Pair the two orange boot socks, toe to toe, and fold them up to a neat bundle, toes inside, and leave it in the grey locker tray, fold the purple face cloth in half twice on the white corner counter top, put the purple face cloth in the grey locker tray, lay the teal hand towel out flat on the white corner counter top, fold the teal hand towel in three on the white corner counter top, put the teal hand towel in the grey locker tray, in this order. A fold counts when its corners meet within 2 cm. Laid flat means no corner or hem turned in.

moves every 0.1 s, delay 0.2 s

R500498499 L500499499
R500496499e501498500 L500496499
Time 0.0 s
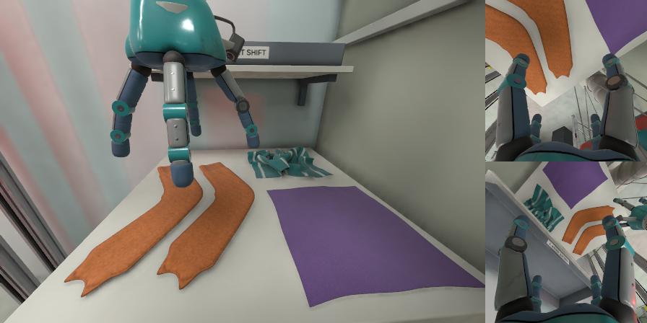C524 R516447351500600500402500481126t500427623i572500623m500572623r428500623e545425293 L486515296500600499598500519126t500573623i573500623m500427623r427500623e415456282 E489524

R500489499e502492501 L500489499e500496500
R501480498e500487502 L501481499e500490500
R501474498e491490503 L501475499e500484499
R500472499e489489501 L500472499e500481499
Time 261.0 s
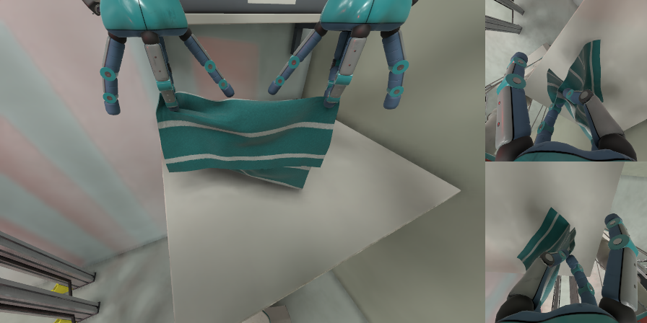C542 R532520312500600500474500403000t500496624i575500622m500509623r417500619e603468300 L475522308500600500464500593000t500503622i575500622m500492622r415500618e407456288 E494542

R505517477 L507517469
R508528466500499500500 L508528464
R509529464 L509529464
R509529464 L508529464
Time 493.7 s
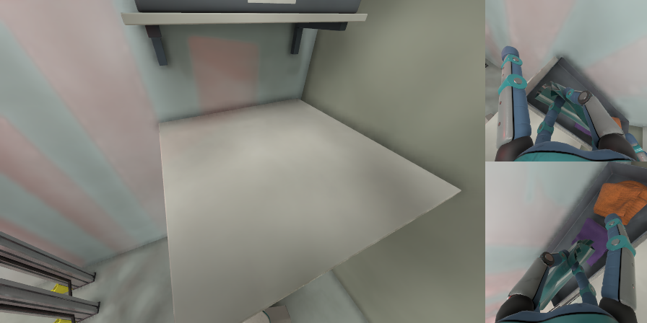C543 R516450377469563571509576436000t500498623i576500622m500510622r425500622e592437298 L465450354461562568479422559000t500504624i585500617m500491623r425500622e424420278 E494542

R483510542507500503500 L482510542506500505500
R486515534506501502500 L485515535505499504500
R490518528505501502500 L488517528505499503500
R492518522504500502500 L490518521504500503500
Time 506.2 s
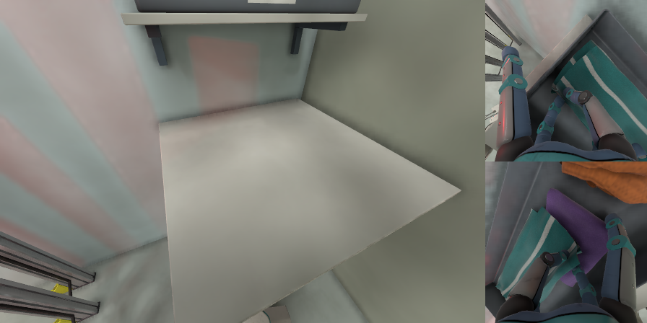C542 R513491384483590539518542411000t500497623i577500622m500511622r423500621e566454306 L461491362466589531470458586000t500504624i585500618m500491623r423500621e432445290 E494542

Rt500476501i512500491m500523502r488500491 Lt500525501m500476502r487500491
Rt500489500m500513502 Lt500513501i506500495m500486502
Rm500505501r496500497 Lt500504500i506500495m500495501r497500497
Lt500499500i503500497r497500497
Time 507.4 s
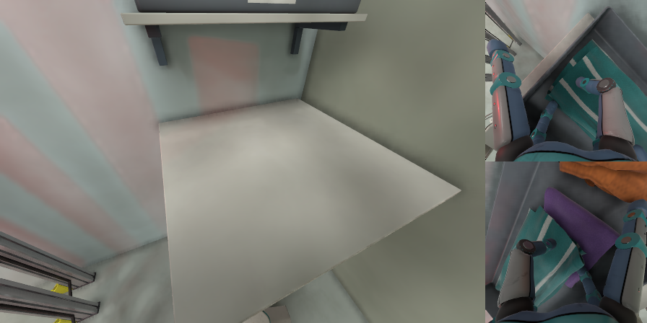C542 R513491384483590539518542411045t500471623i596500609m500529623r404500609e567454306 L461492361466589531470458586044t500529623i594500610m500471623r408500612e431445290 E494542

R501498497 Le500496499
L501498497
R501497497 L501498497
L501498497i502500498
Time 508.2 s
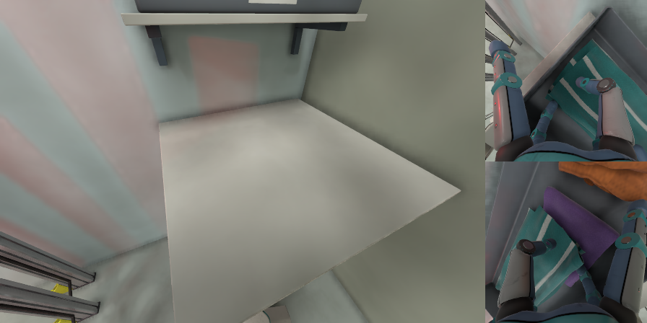C542 R514491382483590539518542411044t500471623i596500609m500529623r404500609e569454306 L462492360466589531470458586044t500529623i593500611m500471623r408500612e431444290 E494542

hold
Rm500500499 Li502500498
hold
Li504500496
Rm500501500
R500497498m500501501
hold
Rm500501501
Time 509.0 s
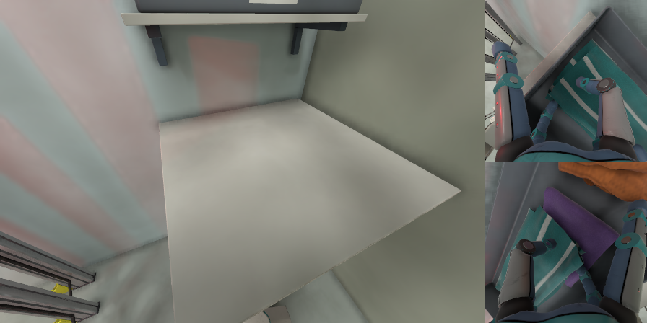C542 R514491382483590539518542411043t500471623i596500609m500528622r404500609e569454306 L462491360466589531470458586044t500529623i592500612m500471623r408500612e431444290 E494542

R500498498
Rm500501500
Rt500495500m500506500 Lt500505500m500495500
R500498498t500487500m500516499 Lt500513500m500487500
R500497498m500518499 L501497498
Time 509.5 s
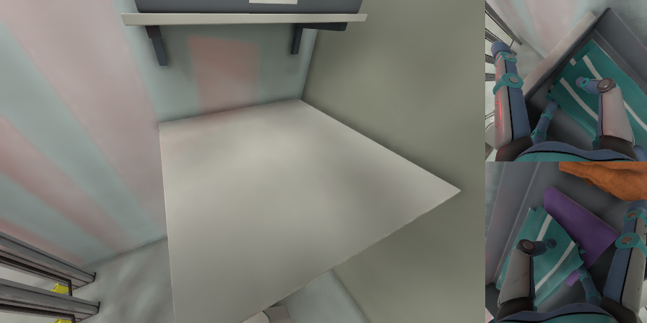C542 R514491382483590539518542411044t500471623i596500609m500529623r404500609e570454306 L462491360466589531470458586044t500529623i592500612m500471623r408500612e431444290 E494542

R501496498m500516499 L501496498
R501496498m500511499 L501496498
R501497497 L500497498
R500497497m500504499 L500497498
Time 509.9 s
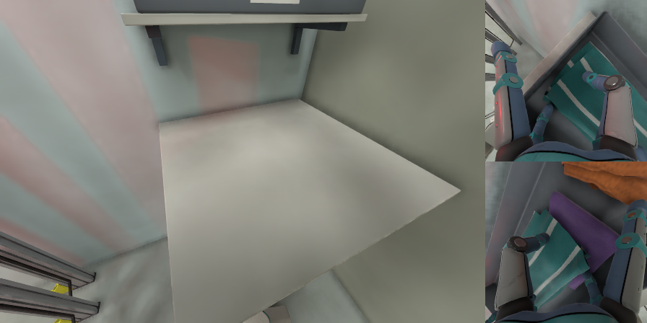C542 R514490382483590539518542411073t500459623i596500609m500545623r404500609e570453306 L462491360466589531470458586068t500541623i592500612m500459623r408500612e431443290 E494542

R500497498m500501500 L500496498
R500496498m500499500 L501496498
Rm500498500 L500497498
R501496498m500497501 L500497498
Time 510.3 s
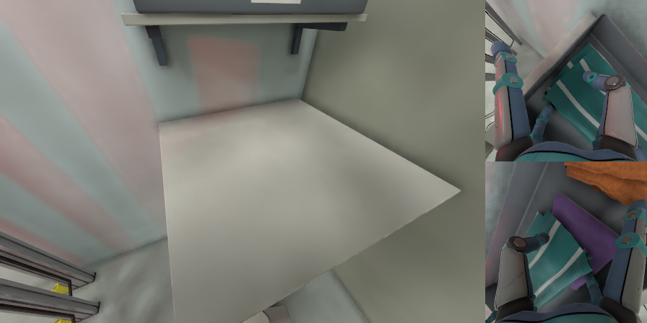C542 R514490381483590539518542411076t500459623i596500609m500548622r404500609e570453306 L462490359466589531470458586070t500542623i592500612m500459623r408500612e431443290 E494542

Rm500497501 L500497498
Rm500496501
hold
Rm500497500
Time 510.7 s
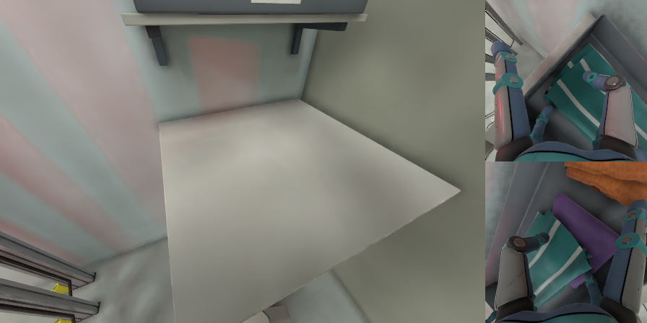C542 R514489381483590539518542411073t500459623i596500609m500545623r404500609e571453306 L462490359466589531470458586070t500542623i592500612m500459623r408500612e431442290 E494542

hold
R500498499500499499500 L500498499
R500495499501493497500 L500495499
R500493499502487494500 L500493499
R501491499503485493500 L500491499
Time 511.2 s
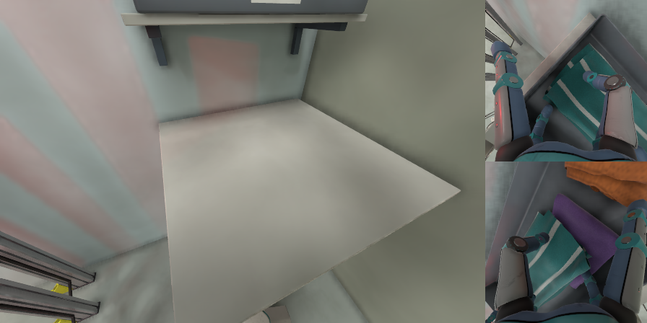C542 R514489381483591539518542411070t500459623i596500609m500542623r404500609e570453306 L462490359466589531470458586070t500542623i592500612m500459623r408500612e431442290 E494542

R501491498503484493500 L501491498
R502490497503483493500 L501491497
R502489495503484493500 L501489497
R503485494503488495500 L501485496501500500500
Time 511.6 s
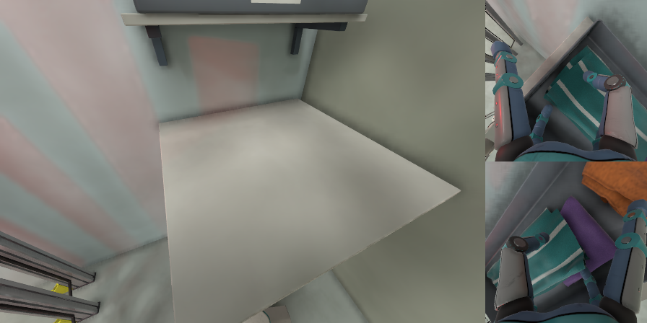C542 R515486381484591539540542419070t500459623i596500609m500542623r404500609e570451306 L462487359466589531470458586070t500542623i592500612m500459623r408500612e431441289 E494542

R503481494502492497500 L502481495
R502476494 L502476494502500499500
R502476494501499500500 L502476494
R501485496 L500485496
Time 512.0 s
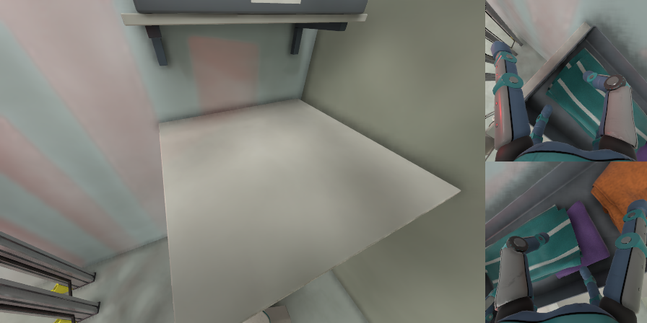C542 R516481379483590539558541430070t500459623i596500609m500542623r404500609e572448305 L463481358466588532470457585070t500542623i592500612m500459623r408500612e431438288 E494542

R501494498
L500499500
hold
hold
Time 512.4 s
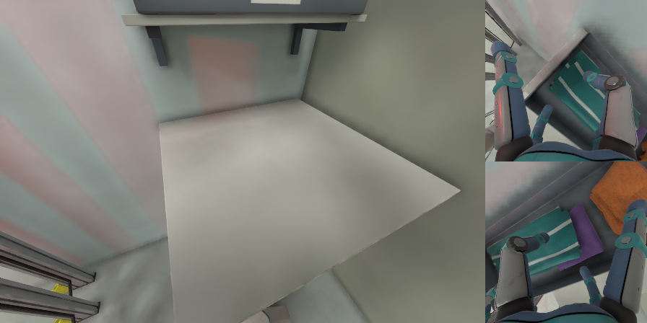C542 R516475378483590540558542431070t500459623i596500609m500542623r404500609e572445305 L463475357467588533470456585070t500542623i592500612m500459623r408500612e431435287 E494542

L501498498
L501498498
hold
hold
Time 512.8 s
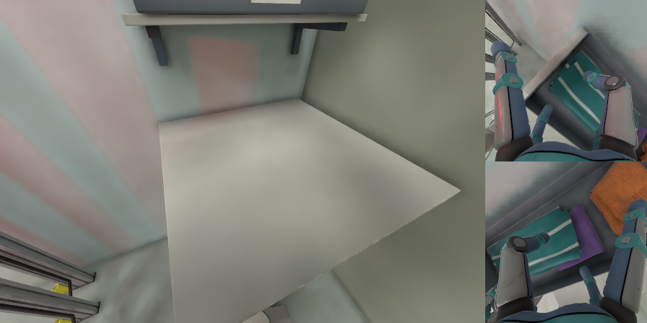C542 R516475378483590540558542431070t500459623i596500609m500542623r404500609e572445304 L463475357467588533470457585070t500542623i592500612m500459623r408500612e431435287 E494542

R500499499500501500500t500501500m500499500 L501497496501500499500
R499502500500504500500t500509500m500491500 L504492486502501496500
R499505502500507500500t500512500m500488500 L507487474503502493500
R499506502500509500500t500506500m500494500 L509488467502501493500
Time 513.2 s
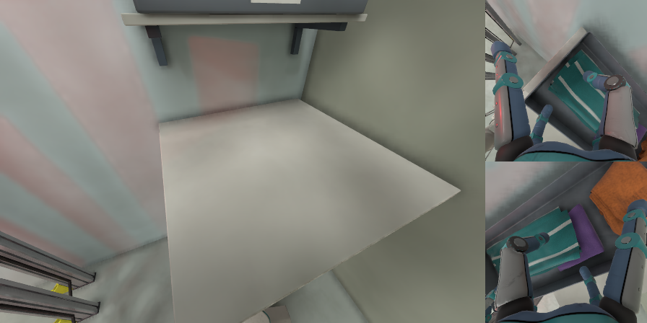C542 R516475378483590540557542430069t500459623i596500609m500541623r404500609e572445304 L464475356468588534470456585070t500542623i592500612m500459623r408500612e430435287 E494542

R499506502499509500500t500508498i499500501m500488497r502500501 L510492466500500495500
R500507503499509500500t500503500i500500499m500497500r500500499 L511495466499500496500
R500508504499509500500t500508498i499500501m500489497r501500501 L510496466499500495500
R499507503499509500500t500515494i496500503m500479491r502500502 L510496466499500495500
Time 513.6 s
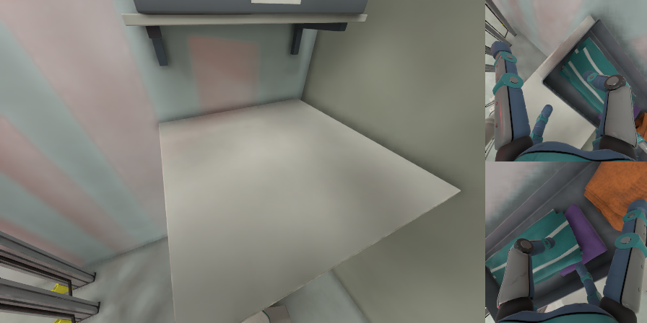C542 R516478380489591541548541423046t500470622i596500609m500529622r405500609e569446305 L468471342476590536467457584070t500542623i592500612m500458623r408500612e421430284 E494542

R498506502499509500500t500502500i501500500m500496500r499500500 L510496466499501496500
R499507502500508500500t500494502m500508503 L511496466498501496500
R500508501500506500500 L510496468498500496500
R500509499t500495502 L506497479
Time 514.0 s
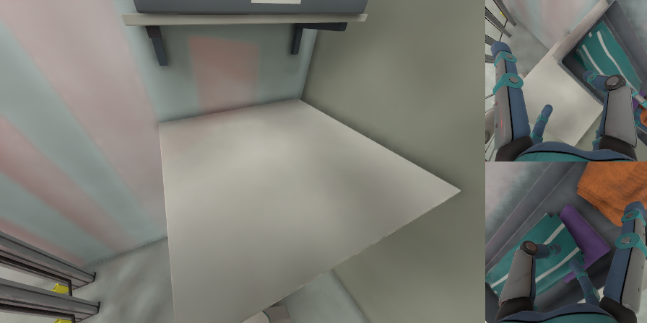C542 R515482382494591541537540416026t500479620i594500610m500518619r405500609e565447305 L472470328482592536465460585070t500542623i592500612m500458623r408500612e416428282 E494542

R500509498500501500500i501500499 L502498492500500499500
R501508497
R501506497
R501505497
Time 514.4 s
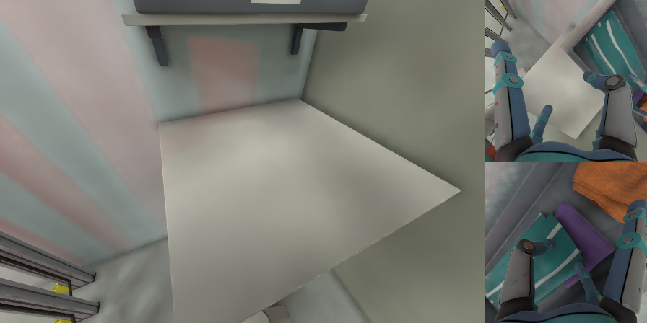C542 R515487382496591541534540415044t500471623i596500609m500528623r404500609e564449305 L474469321485593535464462585070t500542623i592500612m500458623r408500612e414427281 E494542

R501505497
R501506497
R501505497
R501502497
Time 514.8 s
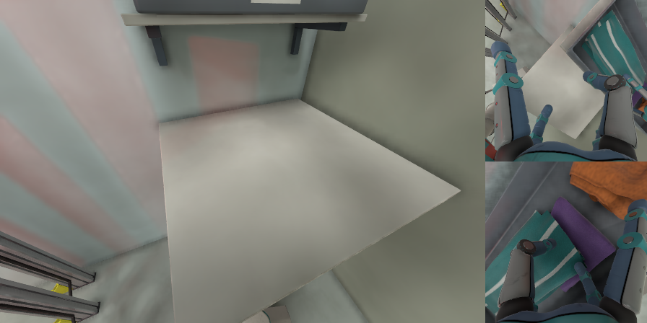C542 R516490381496591541534540415044t500471623i596500608m500528623r404500609e567451306 L474469321485593535464462585070t500542623i592500612m500458623r408500612e414427281 E494542

hold
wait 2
R500500499
R500501499
R500501499
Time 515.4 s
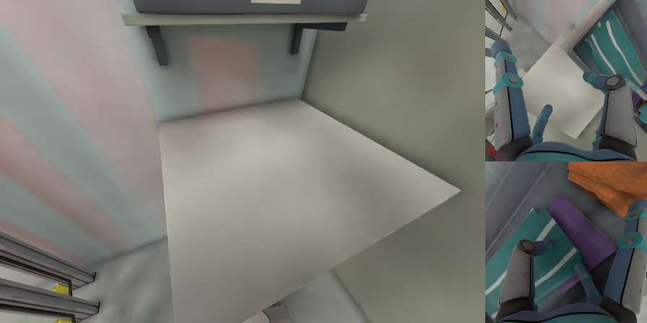C542 R516491380496591541534540415044t500471623i596500608m500528623r404500609e568451306 L474469321485593535464462585070t500542623i592500612m500458623r408500612e414427281 E494542

R500501499
Rm500501501
hold
hold
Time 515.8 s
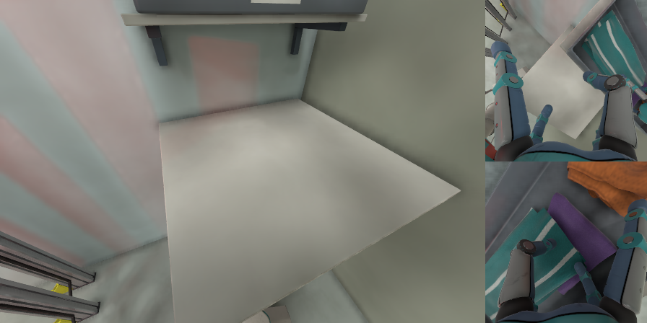C542 R516492380496591541534540415043t500471623i596500608m500528622r404500609e568452306 L474469321485593535464462585070t500542623i592500612m500458623r408500612e414427281 E494542

R500493500
R499487501
R499484501m500502501
R499482499m500501500
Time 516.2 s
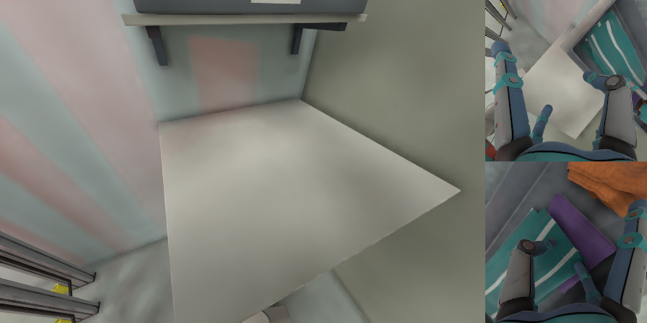C542 R516491380496591540534539415044t500471623i596500608m500528623r404500609e568452306 L474469321485593535464462585070t500542623i592500612m500458623r408500612e414427281 E494542

R501478497500498500500m500500499
R502474495500495501500
R503471494500494502500
R503472493500494501500
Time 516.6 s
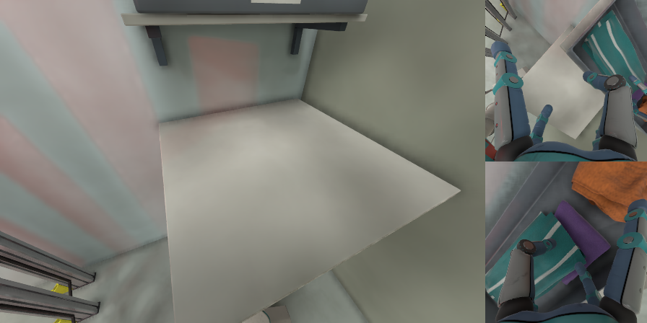C542 R516483380495591540536539415045t500471623i596500608m500529623r404500609e566448305 L474469321485593535464462585070t500542623i592500612m500458623r408500612e414427281 E494542

R502482495
Rm500500501
R500498499
hold
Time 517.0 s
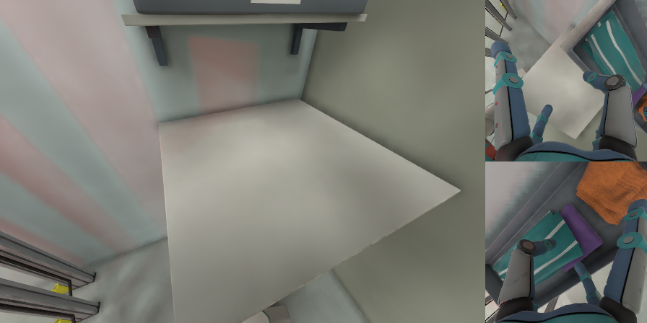C542 R517474378491591540541540418044t500471623i596500608m500529623r404500609e568443304 L474469321485593535464462585070t500542623i592500612m500458623r408500612e414427281 E494542

R501498496
R505496483500501501500
R509493469499503502500
R512492461499504502500
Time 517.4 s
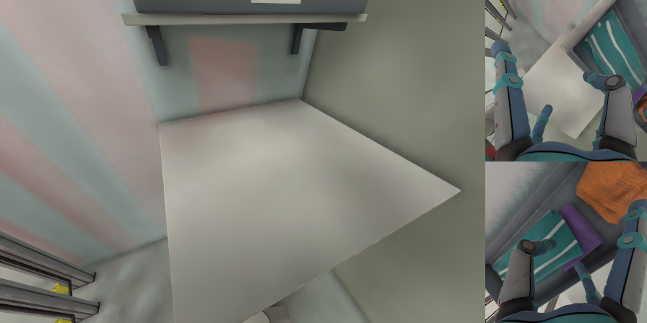C542 R517474377491591540540540418045t500471623i596500608m500529624r404500609e569443304 L474469321485593535464462585070t500542623i592500612m500458623r408500612e414427281 E494542

R511492459499505501500
R510492459498505501500
R510492460498504502500
R511493460498504501500
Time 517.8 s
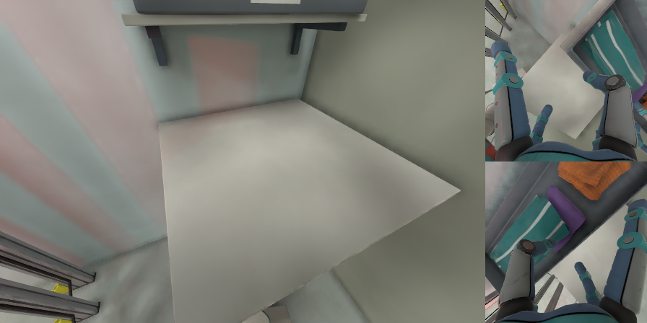C542 R522472361491592539534540415044t500471623i596500608m500529624r404500609e584441302 L474469321485593535464462585070t500542623i592500612m500458623r408500612e414427281 E494542

R510493463498504501500e520491490
R506494476
hold
hold
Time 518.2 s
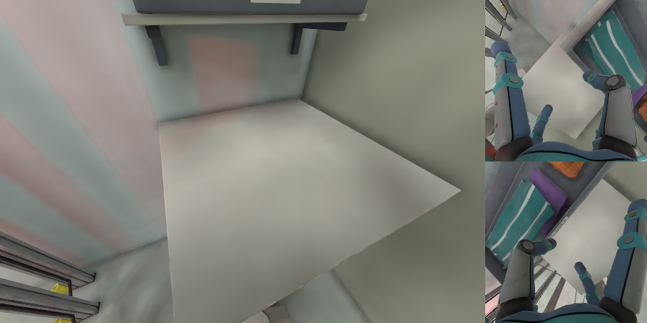C542 R526469345492592538528539412044t500471623i596500608m500529624r404500609e595438298 L474469321485593535464462585070t500542623i592500612m500458623r408500612e414427281 E494542

hold
hold
hold
hold
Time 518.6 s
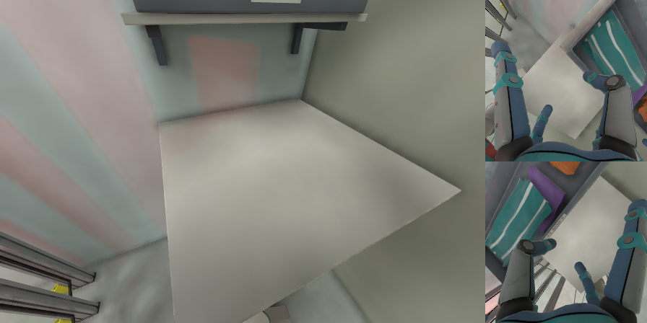C542 R526469345492592537528538412044t500471623i596500608m500529624r404500609e596437297 L474469321485593535464462585070t500542623i592500612m500458623r408500612e414427280 E494542

hold
hold
hold
hold
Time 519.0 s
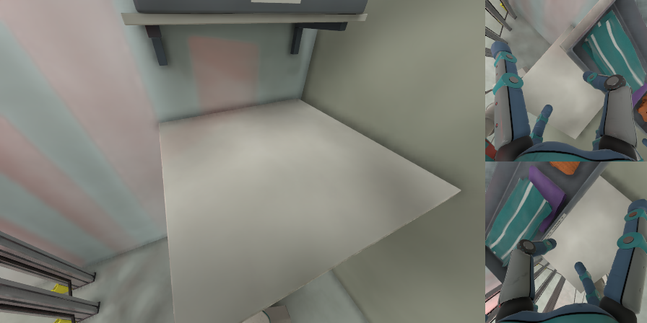C542 R526469345492592537528538412044t500471623i596500608m500529624r404500609e596437297 L474469321485593535464462585070t500542623i592500612m500458623r408500612e414427281 E494542

hold
hold
hold
hold
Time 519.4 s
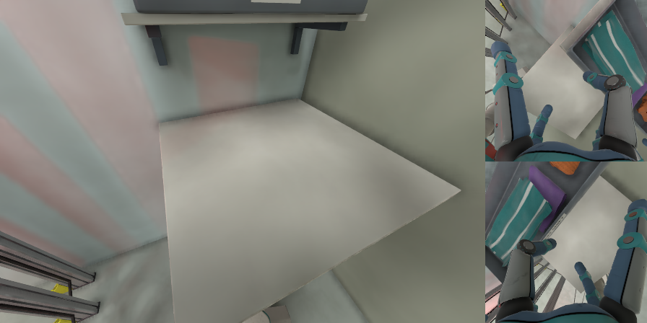C542 R526469345492592537528538412044t500471623i596500608m500529624r404500609e596437297 L474469321485593535464462585070t500542623i592500612m500458623r408500612e414427281 E494542

done
